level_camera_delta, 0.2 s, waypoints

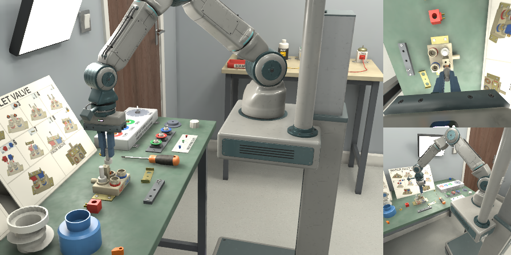R -245 502 1092, 1 100 0, -97 1 23, 12. Base. Camera 603, 0 36 93, 100 0 0

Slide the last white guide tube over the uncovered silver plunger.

R501504498500500500488
